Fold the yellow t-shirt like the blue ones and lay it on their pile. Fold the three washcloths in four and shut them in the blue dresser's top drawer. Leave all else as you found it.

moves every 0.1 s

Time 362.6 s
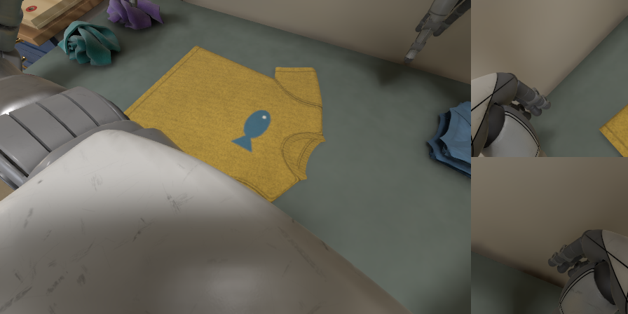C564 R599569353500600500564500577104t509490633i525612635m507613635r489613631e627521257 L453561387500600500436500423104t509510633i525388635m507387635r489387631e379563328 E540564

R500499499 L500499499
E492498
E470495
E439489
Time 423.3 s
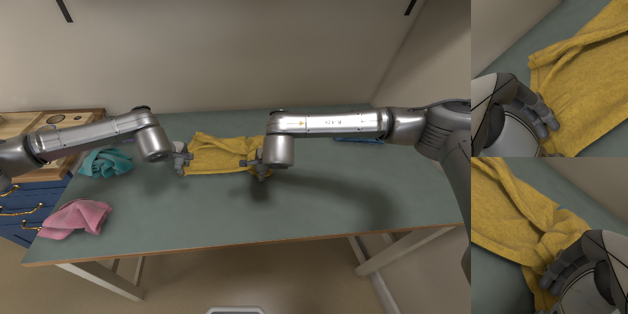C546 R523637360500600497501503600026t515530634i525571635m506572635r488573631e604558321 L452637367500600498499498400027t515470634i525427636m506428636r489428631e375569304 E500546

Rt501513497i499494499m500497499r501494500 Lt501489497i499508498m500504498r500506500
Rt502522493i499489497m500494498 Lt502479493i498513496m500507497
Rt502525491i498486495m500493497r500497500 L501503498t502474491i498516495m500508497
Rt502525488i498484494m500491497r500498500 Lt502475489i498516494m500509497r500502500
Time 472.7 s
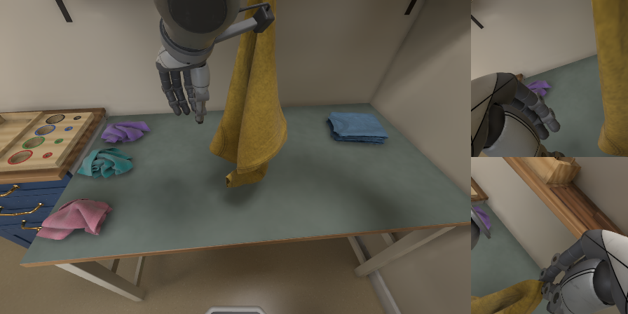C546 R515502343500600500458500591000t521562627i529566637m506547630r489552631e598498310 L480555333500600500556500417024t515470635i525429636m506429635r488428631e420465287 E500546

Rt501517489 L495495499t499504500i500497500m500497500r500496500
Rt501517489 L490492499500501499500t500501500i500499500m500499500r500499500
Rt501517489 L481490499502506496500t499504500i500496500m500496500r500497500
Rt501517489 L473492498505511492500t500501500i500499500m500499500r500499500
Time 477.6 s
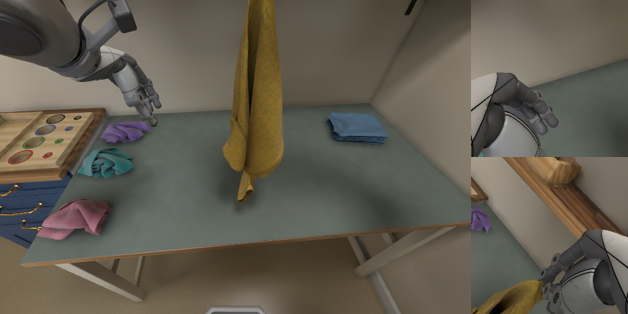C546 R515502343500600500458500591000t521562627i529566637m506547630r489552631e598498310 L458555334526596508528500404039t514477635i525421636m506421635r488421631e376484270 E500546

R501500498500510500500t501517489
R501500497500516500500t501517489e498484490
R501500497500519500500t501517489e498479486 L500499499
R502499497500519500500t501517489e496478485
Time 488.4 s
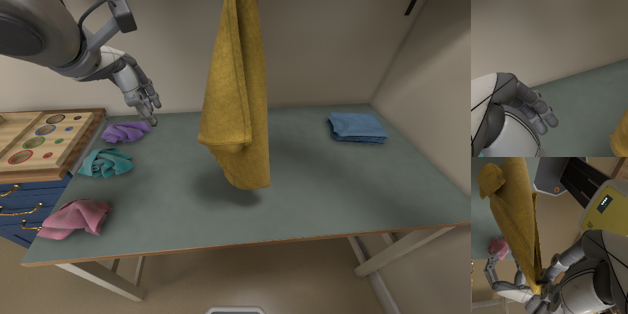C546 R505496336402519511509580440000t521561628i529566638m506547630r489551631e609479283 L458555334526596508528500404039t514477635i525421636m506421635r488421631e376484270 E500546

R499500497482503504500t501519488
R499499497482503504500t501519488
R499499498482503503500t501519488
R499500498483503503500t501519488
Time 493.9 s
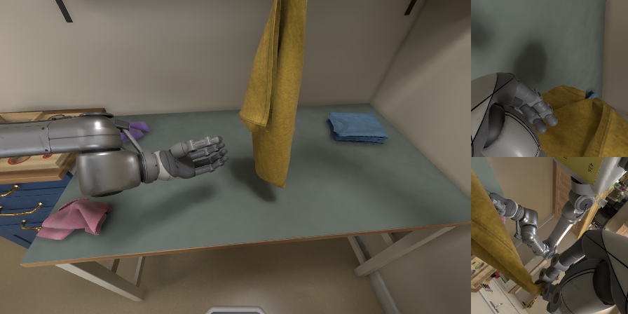C546 R525497349417516554456540420000t521561628i529566638m506547630r489551631e626488273 L490579335593477529491410457045t514479634i525419636m506418635r488418631e361550291 E500546

R502499500500503500500t501519488 L518508493493493483500e511584499
R502498499501504500500t501519488 L519508492493493483500e518586495
R502499499501504500500t501519488 L520508491494493484500e525586490
R502499499500503500500t501519488 L521508491494493484500e532587484
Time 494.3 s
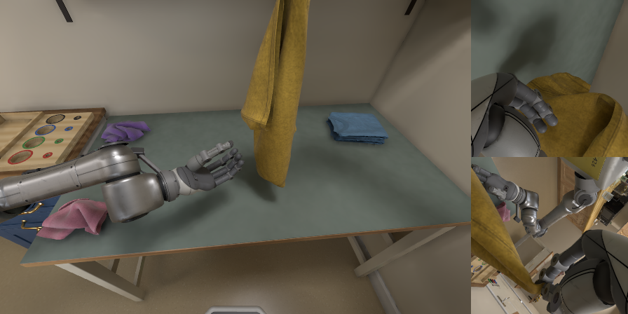C546 R526497350420515558451540423000t521561628i529566638m506547630r489551631e627488271 L498582333580457543471411464045t514479634i525419636m506418635r488418631e368586289 E500546

R502499499500503501500t501519488 L521507491493493483500e539585477
R501499499500503501500t501519488 L519507492494493485500e541575473
R500499498500502500500t501519488 L512504494496496491500e528544481
Rt501519488 Le510515492
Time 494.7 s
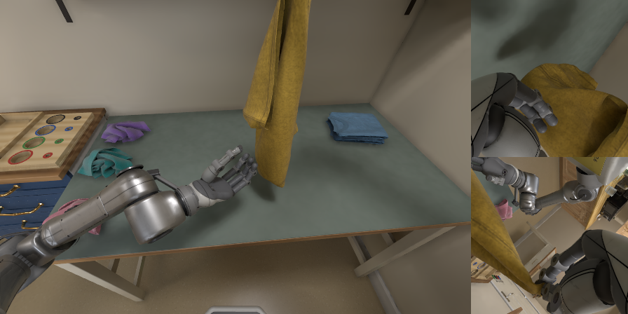C546 R527497350422515561448540424000t521561628i529566638m506547630r489551631e627489270 L504584331568448552459415468045t514479634i525419636m506418635r488418631e382615280 E500546

Rt501519488
Rt501519488
Rt501519488
Rt501519488
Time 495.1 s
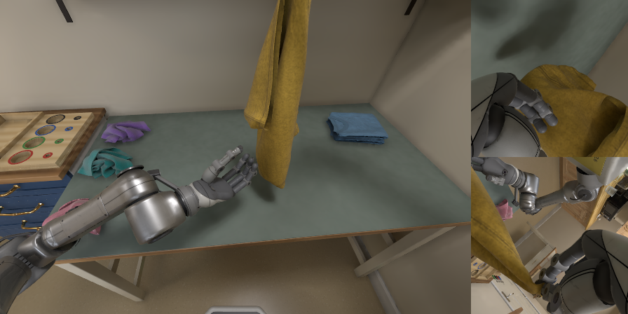C546 R527497350422515561449540424000t521561628i529566638m506547630r489551631e628489270 L504584331568448552459415469045t514479634i525419636m506418635r488418631e382615279 E500546

Rt501519488
Rt501519488 L500499498
Rt501519488
R499499499t501519488 L500499499
Rt501519488
Rt501519488 Lt500499500i500501500
Rt501519488 L501495501t500497500i500502500r500502500
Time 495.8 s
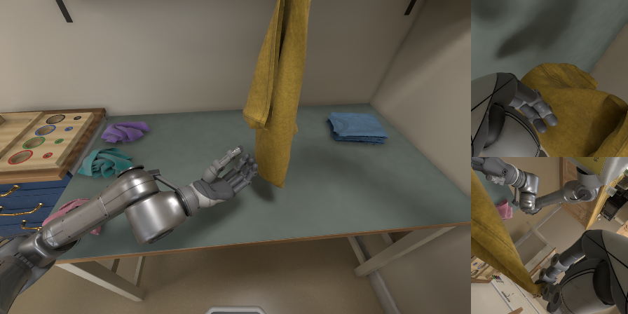C546 R527497350422515561449540424000t521561628i529566638m506547630r489551631e628489270 L504584331568448552459414469044t514479634i525419636m506418635r488418631e382615279 E500546

Rt501519488 L504489505501499500500t500499500m500502500e511505506
Rt501519488 L506485507e517510506
Rt501519488 L507485508e519511507
Rt501519488 L507485507e520511507
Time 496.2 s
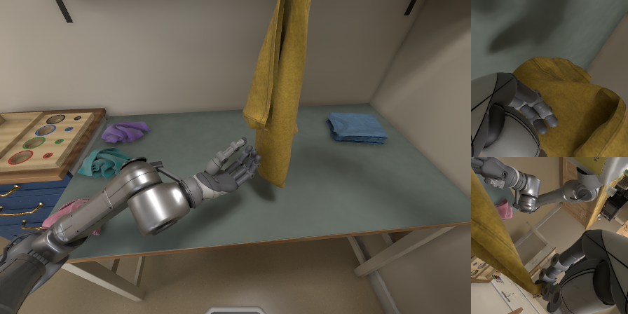C546 R527497350422515561449540424000t521561628i529566638m506547630r489551631e628489270 L506579334568448552459415468041t514478634i525421636m506420635r488420631e388618282 E500546

Rt501519488 L507485508e522512507
Rt501519488 L508486508e524512506
Rt501519488 L509487507e524511506
Rt501519488 L509487507e522507509
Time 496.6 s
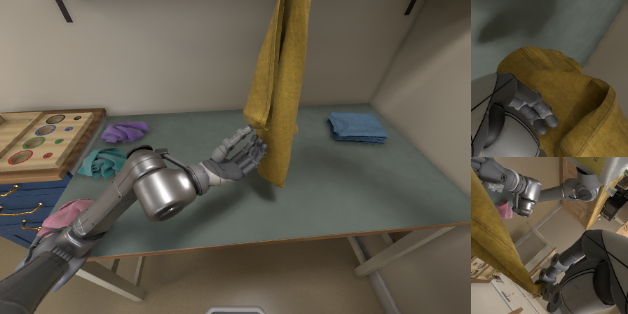C546 R527497350422515561449540424000t521561628i529566638m506547630r489551631e628489270 L510574338568448552459415468041t514478634i525421636m506420635r488420631e398623285 E500546

Rt501519488 L509487508e518501513
Rt501519488 L510488508e516497515
Rt501519488 L512489507e515496516
Rt501519488 L509492505e511497512
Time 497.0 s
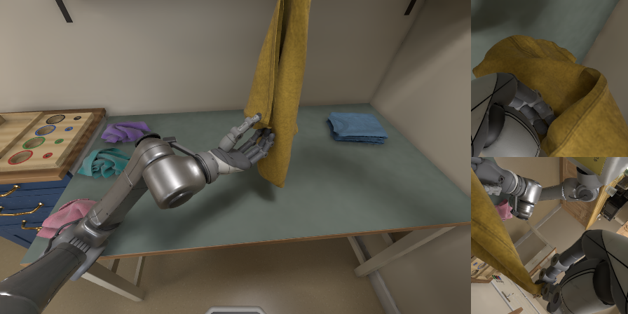C546 R527497350422515561449540424000t521561628i529566638m506547630r489551631e627489270 L515569341567448552459415468041t514478634i525421636m506420635r488420631e406623291 E500546

Rt501519488 Le505498506
Rt501519488 L499498499
Rt501519488 Lt500499500i500501500
Rt501519488 Lt501496500i500504500m500504500r500504500
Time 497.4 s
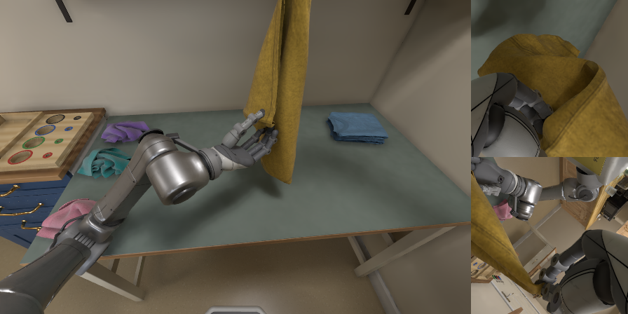C546 R527496350422515561449540424000t521561628i529566638m506547630r489551631e627489270 L516568342567448552459415468041t514478634i525421636m506420635r488420631e407622292 E500546

Rt501519488 L500499499t500494499i500504499m500501500r500506500
Rt501519488 Lt502482496i499510498m500505499r500507500
Rt501519488 Lt500499500i500501500m501500500r500501500
Rt501519488 Lt500494499i500504500m500503500r500502500
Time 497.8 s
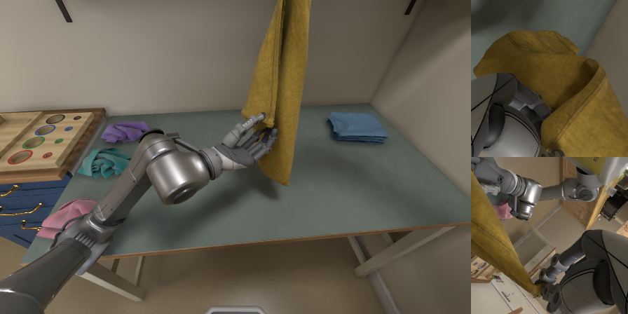C546 R527497350422515561449540424000t521561628i529566638m506547630r489551631e627489270 L516568342567448552459415468023t516466632i524429634m506424635r488426631e407622292 E500546

Rt501519488 L499499499500500499500t501483494i499511497m500507498r500504500
Rt501519488 Lt504466486i498520493m499512496
Rt501519488 Lt503471487i498518494m500511497r500505500
Rt501519488 Lt501482492m500508498r500504500
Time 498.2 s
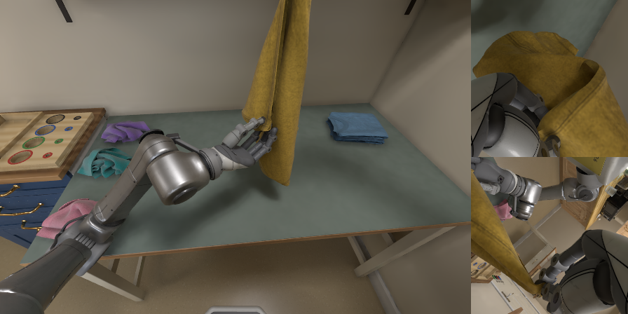C546 R527497350422515561449540424000t521561628i529566638m506547630r489551631e627489270 L516568342567447552458415468000t519451628i524437632m506435632r488431631e407622292 E500546

Rt501519488 Lt501482491i498514495m500505499r500504500
Rt501519488 Lt501481491i498516494m500505499r500504500
Rt501519488 Lt501481490i498518494m500505499r500504500
Rt501519488 Lt501480490m500506499r500504500
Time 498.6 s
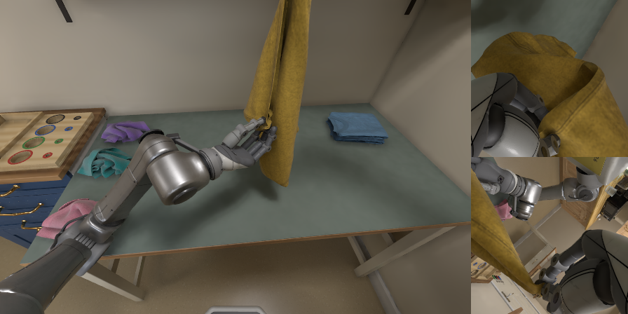C546 R527497350422515561449540424000t521561628i529566638m506547630r489551631e627489270 L516568342567447552458415468000t519450629i524436634m506438632r488436631e407622292 E500546

Rt501519488 Lt502479489i498519492r500503500
Rt501519488 Lt502478489i498520492m499506498r500503500
Rt501519488 Lt502477488m499507498
Rt501519488 Lt502477488i499521492r500502500
Rt501519488 Lt502476487r500502500
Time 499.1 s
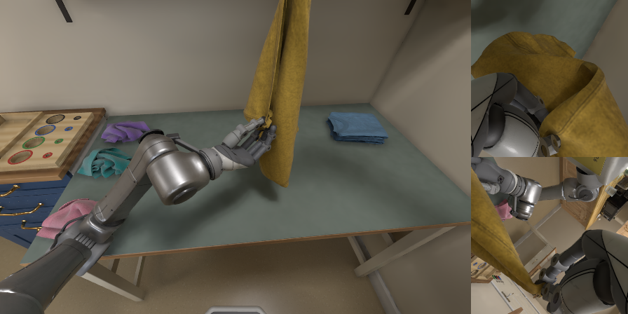C546 R527497350422515561449540424000t521561628i529566638m506547630r489551631e627489270 L516568342567447552458415468000t519450629i525437635m506440633r488440631e407622292 E500546

Rt501519488 Lt502476487i497522491m500507497
Rt501519488 Lt502477487r500502500
Rt501519488 L498499499t502477488m500508497
Rt501519488 Lt502477488i491518492r500502500
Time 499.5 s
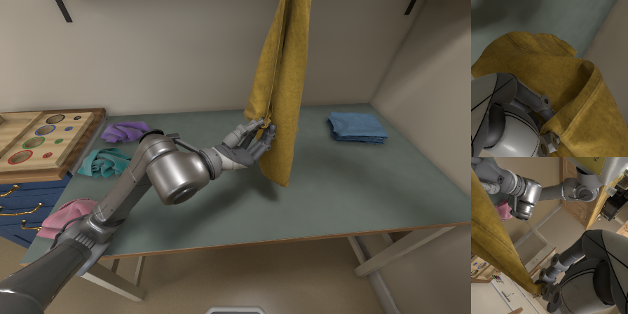C546 R527497350422515561449540424000t521561628i529566638m506547630r489551631e627489270 L516568342567447552458415468000t519447629i531441634m505440634r488442631e407622292 E500546

Rt501519488 Lt502477488
Rt501519488 Lt502477488i490519492m500509496r500502500
Rt501519488 Lt502477487i490520491
Rt501519488 Lt502477487i491522491m500510496
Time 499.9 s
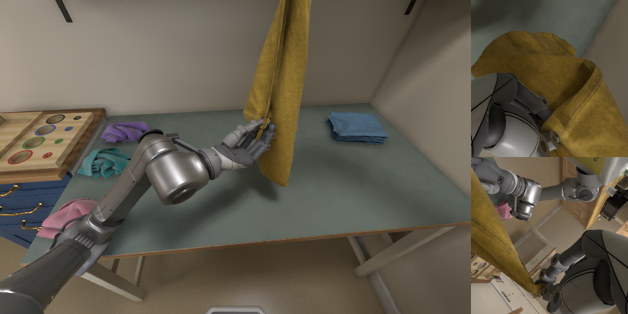C546 R527497350422515561449540424000t521561628i529566638m506547630r489551631e627489270 L515568342567447552458415468000t520446630i528438636m505440634r488444632e407622292 E500546

Rt501519488 Lt502477486i494526488r500501500
Rt501519488 Lt502476486i496528488
Rt501519488 Lt502476486m501510495r500501500
Rt501519488 Lt502476486
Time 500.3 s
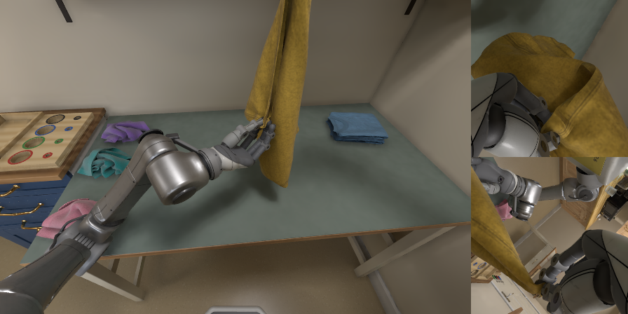C546 R527497350422515561449540424000t521561628i529566638m506547630r489551631e627489270 L515568342567447552458415468000t519446630i526437637m506442634r488445632e407622292 E500546

Rt501519488 Lt502476486
Rt501519488 Lt502475486i495527488
Rt501519488 Lt502475486
Rt501519488 Lt502475486
Rt501519488 Lt502475486m499510495r500501500
Rt501519488 Lt502475486
Rt501519488 Lt502475486
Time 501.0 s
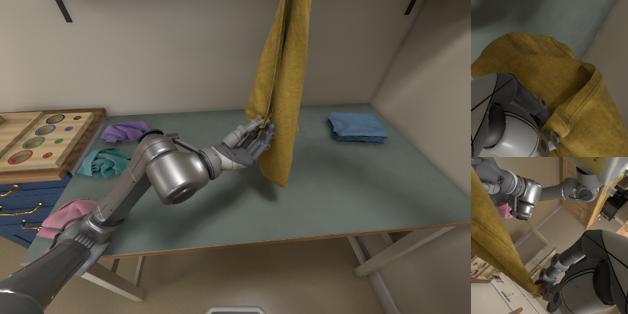C546 R527497350422515561449540424000t521561628i529566638m506547630r489551631e627489270 L515568342567447552458415468000t520446630i526436637m506441635r488447632e407622292 E500546

Rt501519488 Lt502475486
Rt501519488 Lt502475486
Rt501519488 Lt502475486i494528488
Rt501519488 Lt502475485
Rt501519488 Lt503475485
R499499497498502500500t501519488 L492496499495498498500t503475485m500511495
R500499496496505501500t501519488 L484492499489497495500t503475485
R501499496495507501500t501519488 L480488499486496492500t503474484
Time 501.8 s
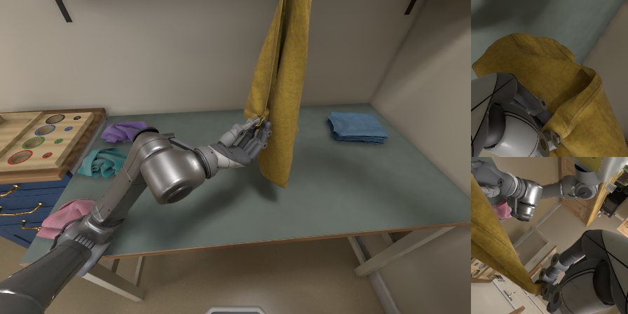C546 R527497350424517563446537425000t521561628i529566638m506547630r489551631e628489268 L512566342564450558456414473000t519446631i526436637m507442635r488447632e407623291 E500546

R502499496495507501500t501519488 L480487500485496492500t503474484i494529487m499511494r500501500
R502499496495506500500t501519488 L480486500485496492500t503474484e504497506
R502499496495506500500t501519488 L480485500485496492500t503474485
R502500496495507501500t501519488e504504497 L480485500485495492500t503474485
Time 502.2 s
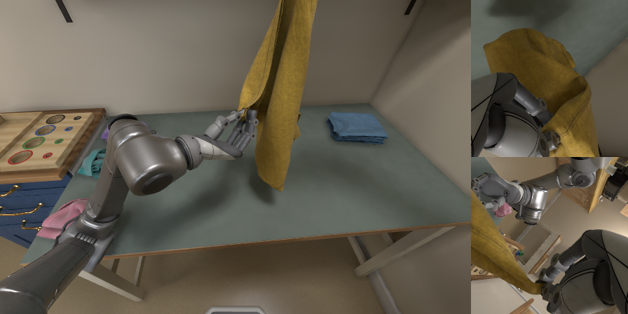C546 R528497349430521569438531428000t521561628i529566638m506547630r489551631e629488266 L503561343555457572447416490000t519446631i526436637m506442635r488448632e409622294 E500546

R502500494495507501500t501519488e505505497 L481484499485495492500t503474484
R502500495495507501500t501519488e504503496 L482483499485496492500t503474484
R502499495495507501500t501520488 L483482499485496492500t503474484
R502500494494506500500t501520488 L482481499485495492500t503474484
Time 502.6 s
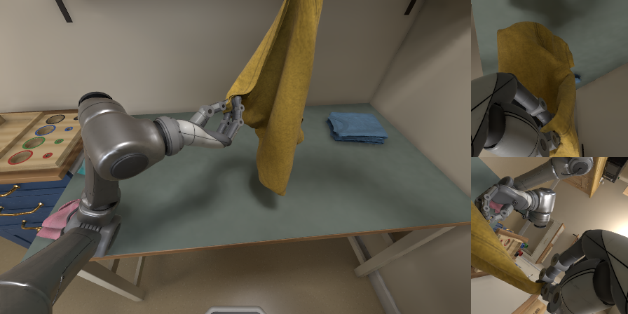C546 R530498348438526574430525433000t521560628i529566638m506547630r489551631e631490263 L495555344546469583438422505000t519446631i526436637m506442635r488448631e413618300 E500546

R502501494494506500500t501520488 L482479499485495492500t503474484
R503502495495507501500t501520488e504504497 L482478499485495493500t503474484
R503502494495507501500t501520488e505506497 L482477499485496493500t503474484
R504503494495507501500t501520488e504504496 L483475499485496492500t503474484e499470523
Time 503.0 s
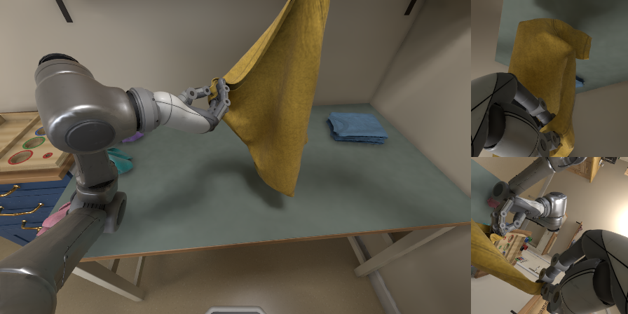C546 R532499346445531577424519438000t521561628i529566638m506547630r489551631e633491260 L487547344538485591430431518000t519447631i526436637m506442635r488448631e417608310 E500546

R503503493495506500500t501520488e503503496 L483474498485495492500t503474484e489464522
R503504492494506500500t501520487m500499499e503503496 L483474497485495492500t503473484e483460520
R502504492494507501500t502520487e503503496 L484474497485496492500t503474484e482460516
R502503493495507501500t502520487e503503496 L485474497485496492500t503474484e482461513
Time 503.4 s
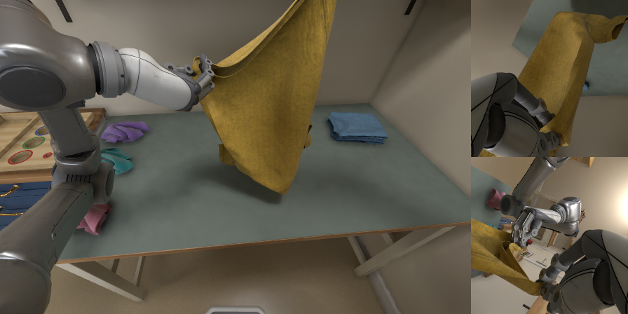C546 R534501344452537580418513445000t521561629i529566638m506547630r489551631e635493258 L480537343532502595421445528000t519447631i526436637m506442635r488448631e411592319 E500546

R503503493495506500500t502520487m500499500e503502497 L487475496485496493500t503473484e482462510
R503504493494506500500t502520487e502502497 L488476496485496493500t503473484e482463507
R502504493494507501500t502520487i491469487e502501496 L489476495486496492500t503473484e482465504
R502504492495507501500t502520487e502502496 L490476494486495492500t503473484e482466502
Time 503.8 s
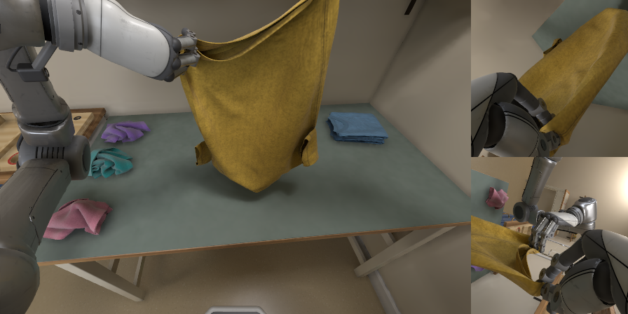C546 R535503342459543580413509451000t521561629i529566638m506547630r489551631e636494255 L476529342528518594415459533000t519447631i526437637m506442635r488448631e403575322 E500546

R502503492495507500500t502520487e502501496 L490476494485495492500t503473484e482467500
R502504492495507500500t502521487e501501497 L491476494485496492500t503473484e482469498
R502504492494507501500t502521487e501501497 L491477493485496492500t503473484e483470496
R502504491494506501500t502521487e501501497 L491477493485496492500t503473484e489474498
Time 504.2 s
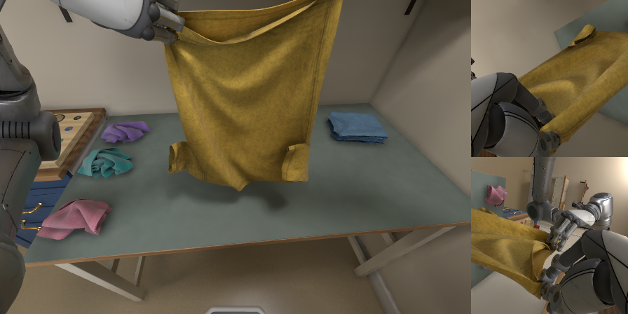C546 R537506338468549581408504461000t521560629i528566638m506546630r489551631e637495253 L471519339524538589408479534000t519447631i526437637m506443635r488448632e396560322 E500546

R502504491495506500500t502521487e501500497 L492477492486496492500t503473484e491476497
R502504492495507500500t502521486e501500497 L493477492486496493500t503473484e488475495
R501504491495507501500t502521486e501500498 L494478491486497493500t503473484e491477496
R500503493496504500500t502521486 L496485493490498495500t503473484
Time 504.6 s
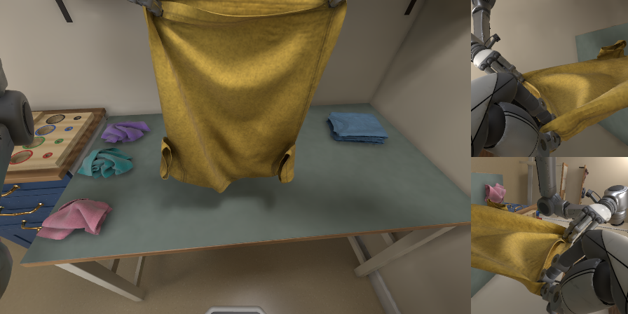C546 R538508335475555580405500470000t521560629i528566638m506546630r489551631e638495251 L469510336525554580405496531000t519447631i526437637m506443635r488448631e392549320 E500546

Rt502521486 Lt503473484
Rt502521486 L500499499t503473484
Rt502521487 L500499499500500499500t503473484
Rt502521487 Lt503473484
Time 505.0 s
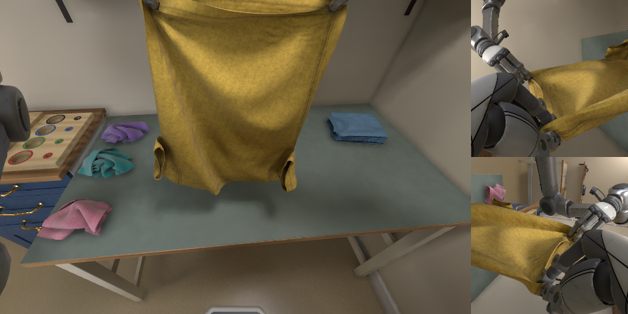C546 R538509335476557579404500471000t521560629i528566638m506546630r489551631e638495251 L468509335525557579405500531000t519447631i526436637m506443635r488448631e392548320 E500546

R500499498t502521487 Lt503473484
R500499498500501500500t502521486 Lt503473484
Rt502521486 Lt503473484
Rt502521487 Lt503473484
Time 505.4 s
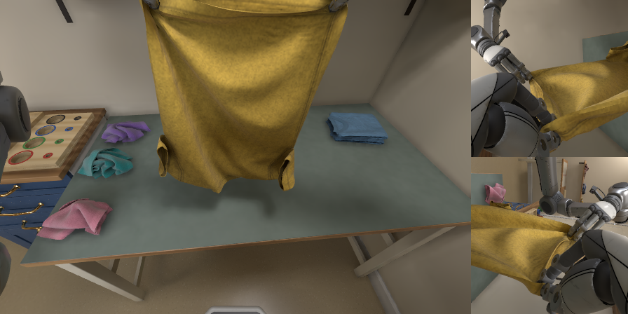C546 R538509335477557579404500472000t521560629i528566638m506546630r489551631e638495251 L468509335525556579405500531000t519447631i526436637m506443635r488448631e392548320 E500546

Rt502521487 Lt503473484
Rt502521487 Lt503473484
Rt502521486 Lt503473484
Rt502521486 Lt503473484
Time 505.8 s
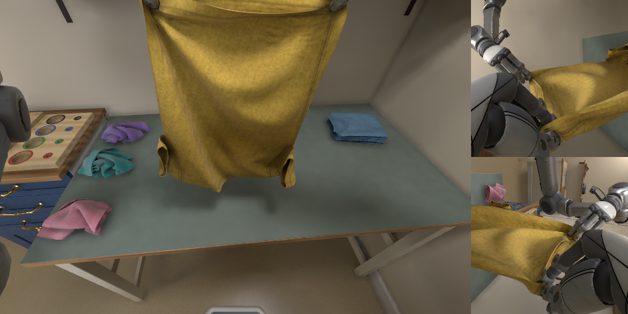C546 R538509335477557579404500472000t521560629i528566638m506546630r489551631e638495251 L468509335525556579405500531000t519447631i526436637m506443635r488448631e392548320 E500546

Rt502521487 Lt503473484
Rt502521487 Lt503473484
Rt502521487 Lt503473484
Rt502521487 Lt503473484
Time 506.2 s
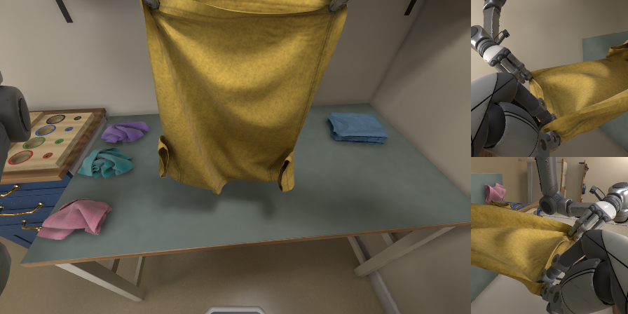C546 R538509335477557579404500472000t521560629i528566638m506546630r489551631e638495251 L468509335525556579405500531000t519447631i526436637m506443635r488448631e392548320 E500546

Rt502521486 Lt503473484
Rt502521486 Lt503473484
Rt502521487 Lt503473484
Rt502521487 Lt503473484
